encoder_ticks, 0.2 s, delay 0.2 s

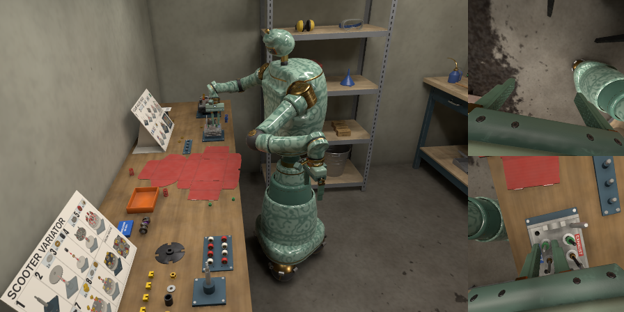R joints 38 61 -36 123 112 -108 4, 392 -264 92, 6 26 -96, 98 -20 0, 21. L joints 69 14 95 120 64 132 0, 154 573 83, 0 0 -100, 0 -100 0, 110. Torso joints 348. Base. Camera 711 1599 832, -20 -87 -46, -97 24 -4
2486,2746,1637,3451,3317,818,2096,21,2836,2207,3127,3409,2780,3545,2049,110,348,0,0,2048

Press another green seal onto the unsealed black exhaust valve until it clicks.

2498,2751,1635,3453,3332,811,2104,26,2835,2207,3128,3409,2781,3545,2050,110,348,0,0,2048
